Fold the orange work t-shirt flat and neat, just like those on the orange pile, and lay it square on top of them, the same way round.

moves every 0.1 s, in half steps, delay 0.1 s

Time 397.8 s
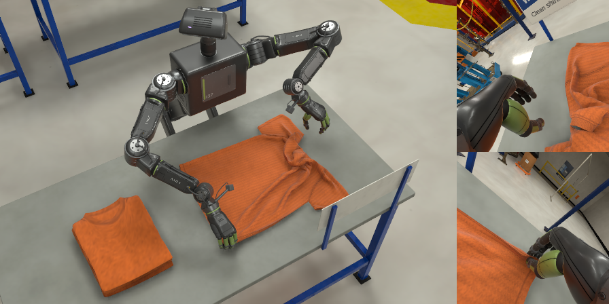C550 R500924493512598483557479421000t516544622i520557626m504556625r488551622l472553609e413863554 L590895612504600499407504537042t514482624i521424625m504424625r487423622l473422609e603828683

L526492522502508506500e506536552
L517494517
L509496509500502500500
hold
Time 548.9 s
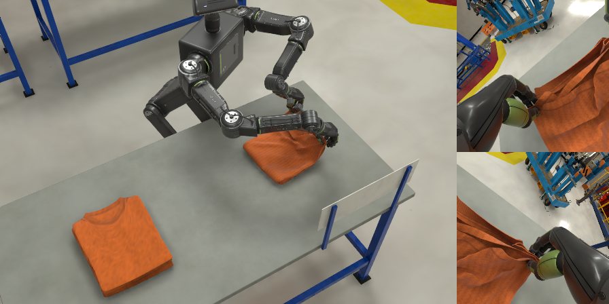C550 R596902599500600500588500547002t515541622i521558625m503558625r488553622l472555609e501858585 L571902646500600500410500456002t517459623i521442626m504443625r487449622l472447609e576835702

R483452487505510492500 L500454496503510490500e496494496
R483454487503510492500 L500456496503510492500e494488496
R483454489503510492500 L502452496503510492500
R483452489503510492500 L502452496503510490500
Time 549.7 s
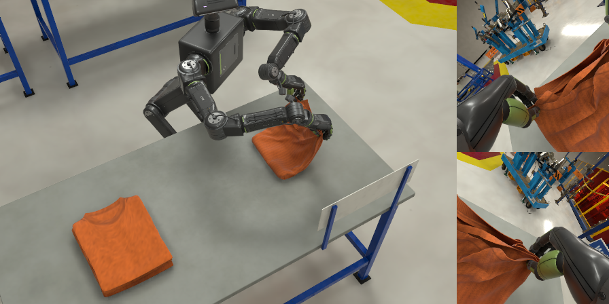C550 R589881592515599505594485531002t515541622i521558625m503558625r488553622l472555609e486852577 L572881643515599505405516472001t517459622i521442626m504443625r487449622l472447609e571824702

R492468497502506494500 L504468500502506494500
R494474496502504496500 L502476500502504494500
R494480498500504496500 L502480500500504496500
R496486500 L500486500
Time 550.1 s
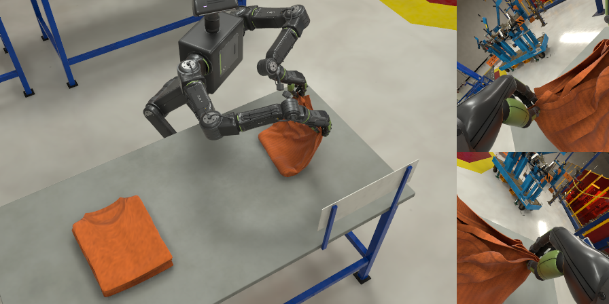C550 R588875591519598506594480527002t515541622i521558625m503558625r488553622l472555609e484851577 L573875642519598505405520476001t517459622i521442626m504443625r487449622l472447609e570821702

R498490502 L500492502
L500496504500500498500
hold
L498498504500500500500
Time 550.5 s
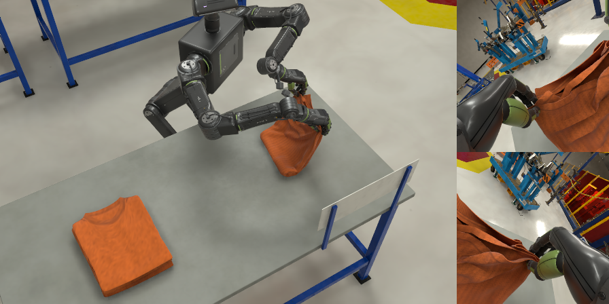C550 R588873590520598505594480526002t515541622i521558625m503558625r488553622l472555609e483850576 L573873642520598505405521477001t517459622i521442626m504443625r487449622l472447609e570820702

hold
hold
hold
R500498504
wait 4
R498496504500502500500
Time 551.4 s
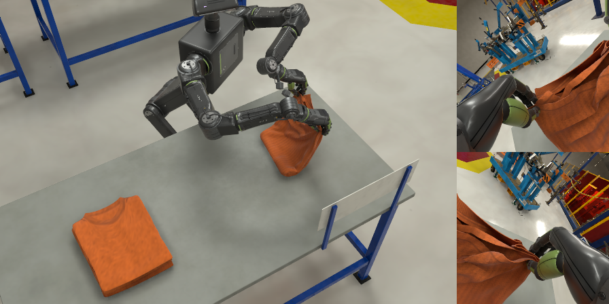C550 R588874590520598505594480526002t515541622i521558625m503558625r488553622l472555609e484850577 L573873642520598505405521477001t517459622i521442626m504443625r487449622l472447609e570820702

R498494502 L500496502500502500500
R498492502500502498500 L502492502
R498488502500504498500 L504490504500504498500
R496486500500506500500 L506486504500506498500
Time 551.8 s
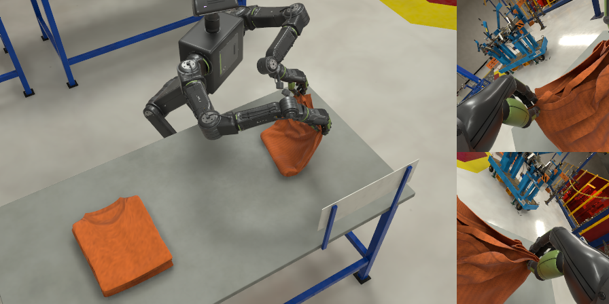C550 R588873590521598505595479525002t515541622i521558625m503558625r488553622l472555609e483850576 L574873641521598505405521479001t517459622i521442626m504443625r487449622l472447609e570820703

R496484500500506500500 L508484503500506498500
R496482500500506498500 L510482503500506498500
R496478500502508498500 L512480503500508498500e497480514
R496476498500510498500 L514478501500510498500e491468517
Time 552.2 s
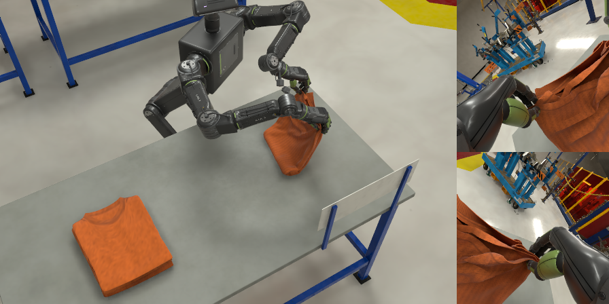C550 R587870590521598504596478520002t515541622i521558625m503558625r488553622l472555609e482849576 L576870642522597504404523484001t517459622i521442626m504443625r487449622l472447609e570818705

R496476498500510496500 L514476503500512498500e487464519
R496472500500512496500e492484499 L516472503500512498500e490464523
R496470500500514498500e494480500 L520470503500512498500e496474522
R496468500500514498500 L522468502500514496500
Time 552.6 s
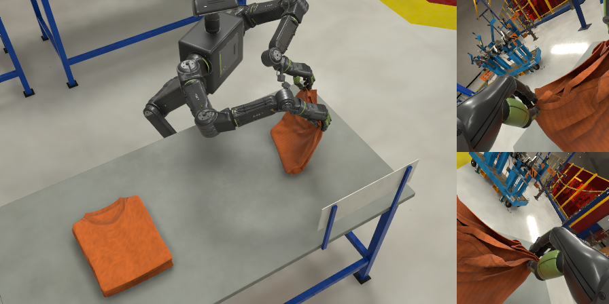C550 R587864589524597503596476511002t515541622i521558625m503558625r488553622l472555609e481846576 L580864641524597502403524492001t517458622i521442626m504443625r487449622l472447609e568810709

R496470500500514498500 L524468502500516496500
R496468500500514496500 L524468502498516496500
R496468502500516496500 L524468502498514496500
R496468502500516496500 L522470502500514498500
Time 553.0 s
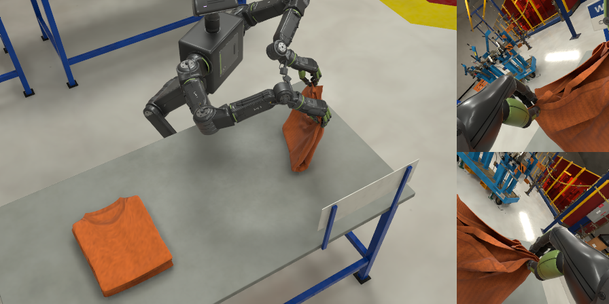C550 R586857588527596499596473499002t514541622i521558625m503558625r488553622l472555609e479842576 L586857641527596499404527505001t517458622i521442626m504443625r487449622l472447609e570807716

R496468504500514496500 L524470502500514498500
R498470504500514498500 L526470502498516496500
R500470504500514498500 L526468502498516496500e516506523
R498470506500514496500 L526470502500514496500e516508521
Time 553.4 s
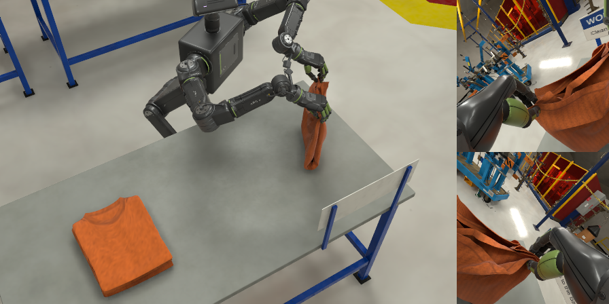C550 R586852588529596497595471489002t514541622i521558625m503558625r488553622l472555609e479840576 L591852641528596496405529514001t518458622i521441626m504443625r487449622l472447609e571806721

R498470506500516496500 L526472502500514496500
R498470506498516496500 L526472502498516496500
R501470508498514498500 L526470502498516496500
R501470510500514498500 L528470502498514496500
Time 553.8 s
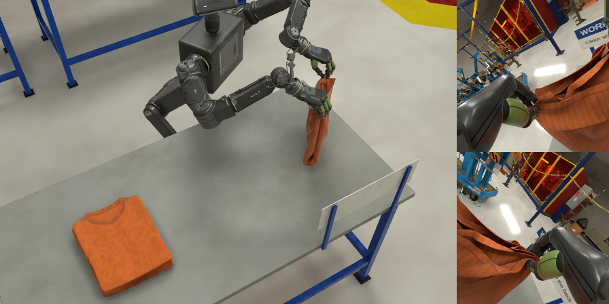C550 R586845588531595492592469477002t514541622i521558625m503558625r488553622l472555609e481835578 L598845640531595492409532526001t518458622i521441626m504443625r487449622l472447609e574807727

R503472510500514496500 L528472502498514498500
R503472510498514496500 L528474500498514498500
R503472510498516498500e511476511 L528474502498514496500
R503474512498516498500 L526474502498514496500
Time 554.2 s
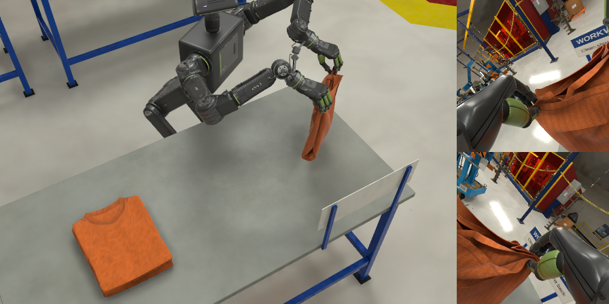C550 R587840589532594489589466469002t514541622i521558625m503558625r488553622l472555609e482833579 L604840640531594488412533534001t518458622i521441626m504443625r487449622l472447609e576808731

R503476512498514496500 L526474502498514496500
R503478512500512496500 L524478500498514498500
R503480510500510498500 L522480500498512498500
R503480508498510498500 L520482503498510498500
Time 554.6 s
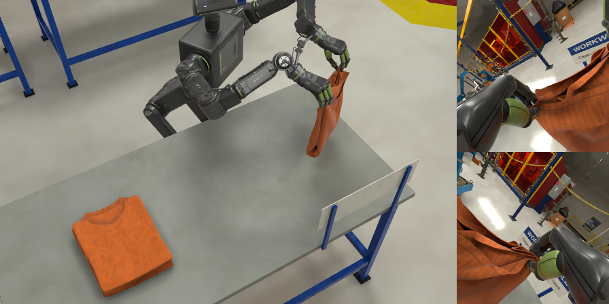C550 R588835591532593485584464460002t514541622i521558625m503558625r488553622l472555609e485828581 L610835639531594484417535543001t518458622i521441626m504443625r487449622l472447609e577809734

R503484510498510500500 L518484503498508498500
R503486510500508500500 L514486503498508498500
R501488508500506498500 L512486501498506498500
R500488506498504498500 L508488501500504498500
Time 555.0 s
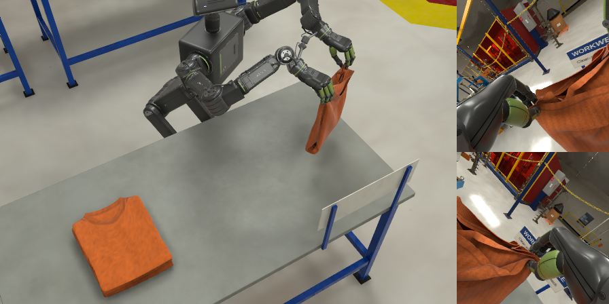C550 R589832592532593482581464454002t514541622i521558625m503558625r488553622l472555609e488826583 L614832639531593481420537548001t518458622i521441626m504444625r487449622l472447609e579810737

R500490504498504500500 L504492502500504498500
L504494502
R498496504 L502496502500502500500
R498496504500500498500 L500496502
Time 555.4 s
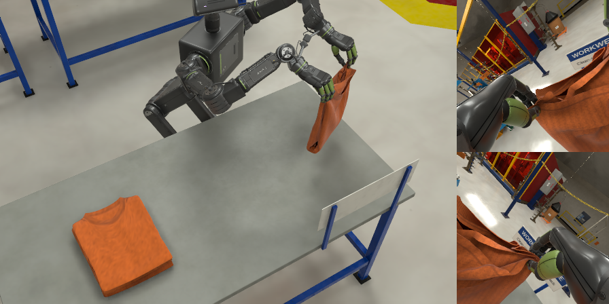C550 R589831593532593481580463453002t514541622i521558625m503558625r488553622l472555609e489825584 L616831639532593480422538550001t518458622i521441626m504444625r487449622l472447609e579810737

hold
hold
hold
hold
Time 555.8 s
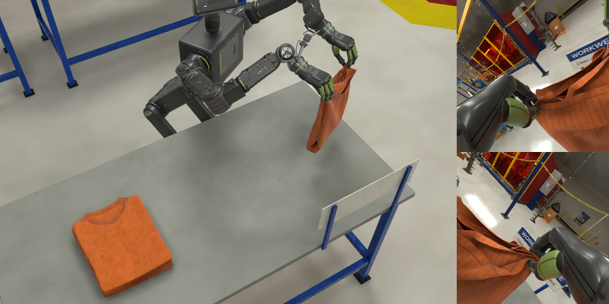C550 R589831593532593481580462453002t514541622i521558625m503558625r488553622l472555609e489825584 L616831639532593480422537550001t518458622i521441626m504444625r487449622l472447609e579811737

hold
hold
hold
hold
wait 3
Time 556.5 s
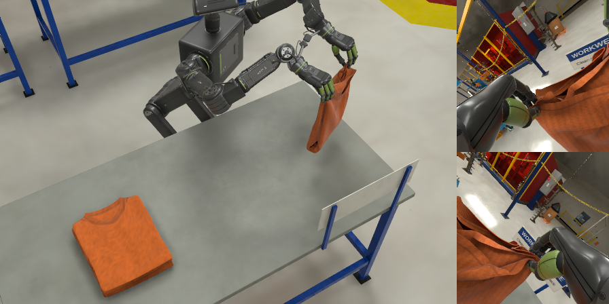C550 R589831593532593481580462453002t514541622i521558625m503558625r488553622l472555609e489825584 L616831639532593480422537550001t518458622i521441626m504444625r487449622l472447609e579811737

hold
B500499500
B499495498
B497490495
B495484493
B493478490
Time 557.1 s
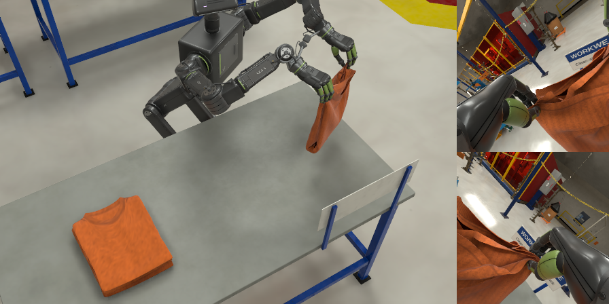C550 R588831591532593480580462452002t514541622i521558625m503558625r488553622l472555609e486825583 L614831637531593480422537551001t518458622i521441626m504444625r487449622l472447609e578811735

B492473488
B490468485
B489463483
B487458481
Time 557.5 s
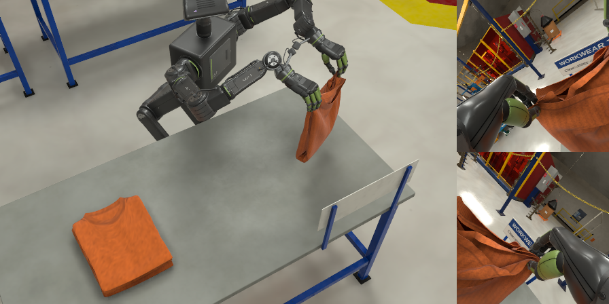C550 R571831577531593479577462449002t514541622i521558625m503558625r488553622l472555609e468825571 L600831621531593478425537554001t518458622i521441626m504444625r487449622l472447609e567810719

B486454479
B484451477
B483447476
B482443475
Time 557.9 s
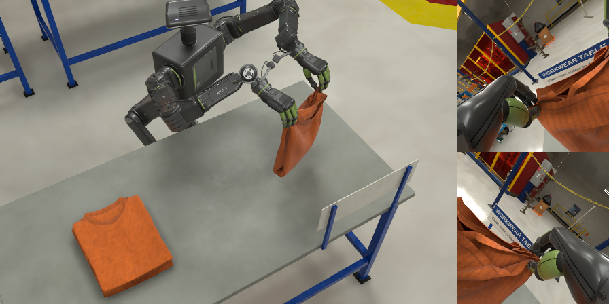C550 R550831559530593477574462445002t514541622i521558625m503558625r488553622l472555609e449825561 L581831602529593477428537558001t518458622i521441626m504444625r487449622l472447609e555810703

B482441474
B481440472
B480438471
B479436471
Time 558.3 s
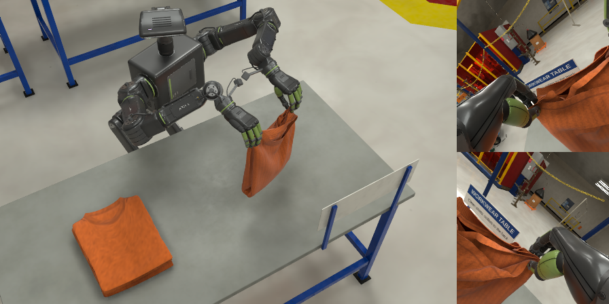C550 R517831535528593475569462439002t514541622i521558625m503558625r488553622l472555609e417825545 L552831575527593474433537564001t518458622i521441626m504444625r487449622l472447609e534810679

B479435471
L494496502 B479435470
B480435470
B480436471
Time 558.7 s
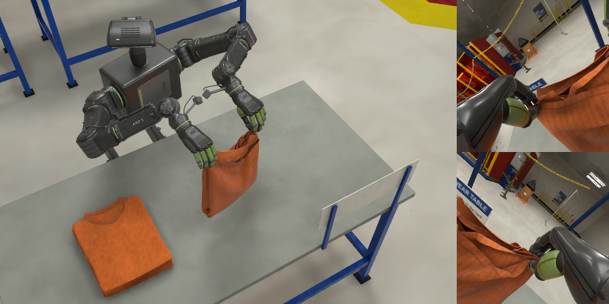C550 R474831509526593472563462432002t514541622i521558625m503558625r488553622l472555609e370825529 L512831546525593472440537571001t519458622i521441626m504444625r487449622l472447609e502810648

B480438472
B480439472
B482442474
B483445475
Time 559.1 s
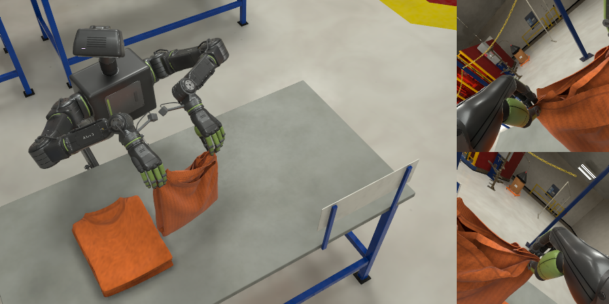C550 R440831493523593470557462427002t513541622i521558625m503558625r488553622l472555609e343825522 L481831527522593470446537575001t519458622i521441626m504444625r487449622l472447609e482810632

B483447476
B484451478
B486455480
B488459481
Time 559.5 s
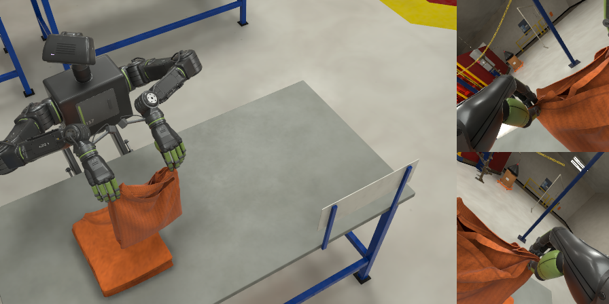C550 R402831479521593469551462423002t513541622i521558625m503558625r488553622l472555609e305825515 L446831509520593468452537579001t519458622i521441626m504444625r487449622l472447609e453811612

B489464483
B490469486
B492474488
B494480491
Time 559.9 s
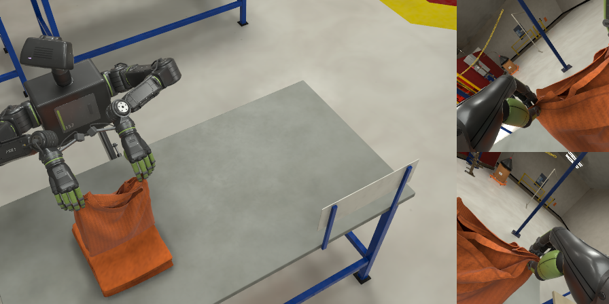C550 R379831472519593468547462420002t513541622i521558625m503558625r488553622l472555609e286825513 L424831500518593467456537581001t519458622i521441626m504444625r487449622l472447609e438811603

B496485493
R504498504 B497490496
hold
hold
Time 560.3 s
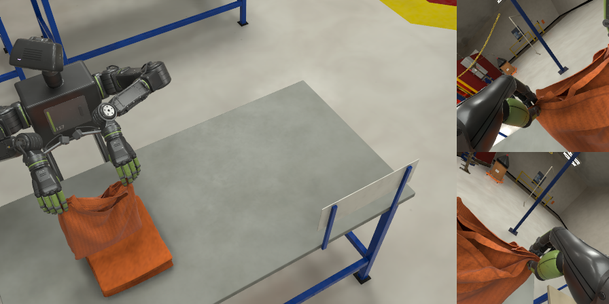C550 R371831470519593467546462420002t513541622i521558625m503558625r488553622l472555609e280825512 L416831497518593467457537582001t519458622i521441626m504444625r487449622l472447609e434811600

hold
hold
hold
hold
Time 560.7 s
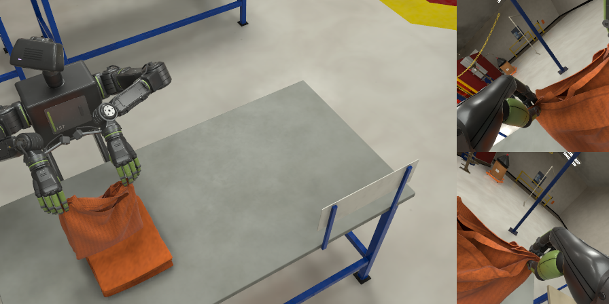C550 R371831470519593467546462420002t513541622i521558625m503558625r488553622l472555609e279825512 L417831497517593467457537582001t519458622i521441626m504444625r487449622l472447609e433810600

hold
hold
hold
hold
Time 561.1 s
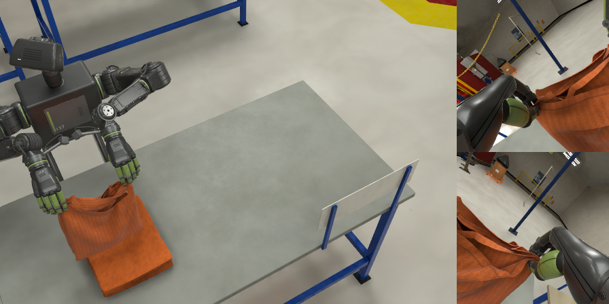C550 R371831470519593467546462420002t513541622i521558625m503558625r488553622l472555609e279825512 L416831497518593467457537582001t519458622i521441626m504444625r487449622l472447609e433810600

hold
hold
hold
hold
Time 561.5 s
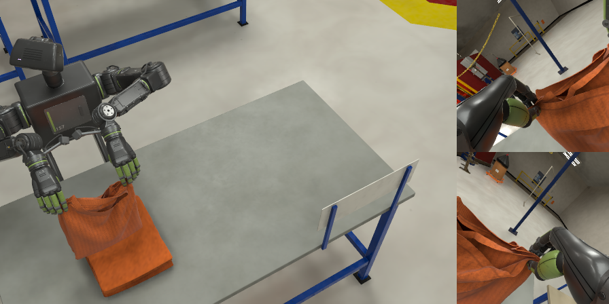C550 R371831470519593467546462420002t513541622i521558625m503558625r488553622l472555609e279825512 L416831497518593467457537582001t519458622i521441626m504444625r487449622l472447609e433810600

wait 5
R500498502 L502498502
R502498500 L504498500
R506496498 L506498498
R510496495 L508498495
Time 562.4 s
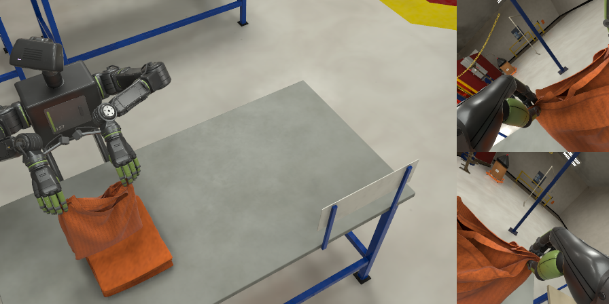C550 R371831470519593467546462420002t513541622i521558625m503558625r488553622l472555609e279825512 L417831497518593467457537582001t519458622i521441626m504444625r487449622l472447609e433811600

R511498491 L511498491
R513498487 L515498489498500500500
R517498487 L517498487
R521498484498500498500 L521498482
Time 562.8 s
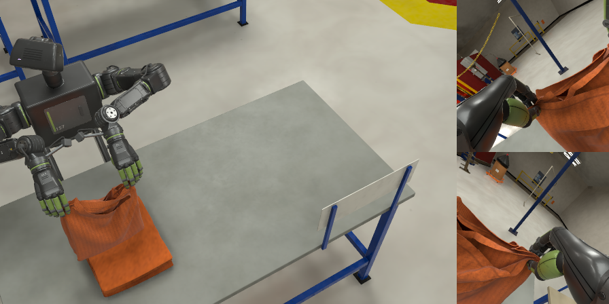C550 R373831467519593467546462420002t513541622i521558625m503558625r488553622l472555609e282825512 L419831494517593467457538582001t519458622i521441626m504444625r487449622l472447609e433812599

R523500480 L523498480498500498500
R525500478 L525500478
R526500476498502500500 L526502476498502500500
R526500476 L526502476496502500500
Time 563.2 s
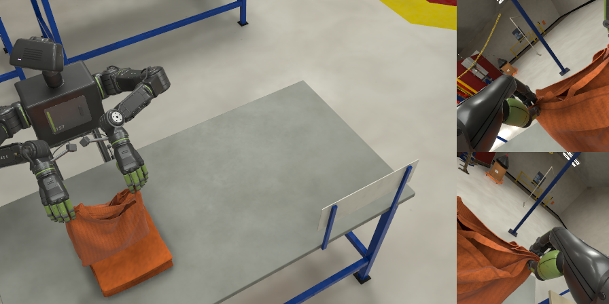C550 R379832462519592467546462420002t513541622i521558625m503558625r488553622l472555609e288825512 L425832489518592466457539582001t519458622i521441626m504444625r487449622l472447609e432813596

R524502476498500498500 L526500476
R525502478 L525502478
R525502478498500498500 L522502476498500498500
R525504478496500498500 L522504476
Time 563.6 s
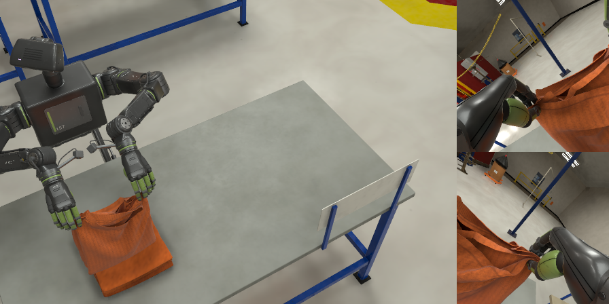C550 R385833456519592466545461420002t513541622i521558625m503558625r488553622l472555609e295826512 L431833483518592465458540582001t519458622i521441626m504444625r487449622l472447609e432816593

R522504476 L524504476498500498500
R522504476e531500508 L522504476
R523506478498502498500 L520506476
R521506478 L523506478496500498500
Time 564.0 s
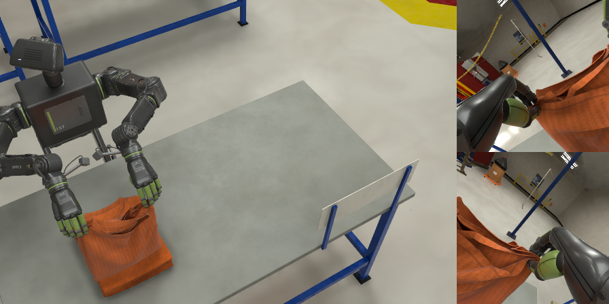C550 R390834450520591465545460421002t513541622i521558625m503558625r488553622l472555609e302827513 L436834477519591464458541581001t519458622i521441626m504444625r487449622l472447609e429819589

R521508478498500498500 L521506478
R521506478 L521508478
R521506478 L519508479498500500500
R519508481498500498500 L519508481
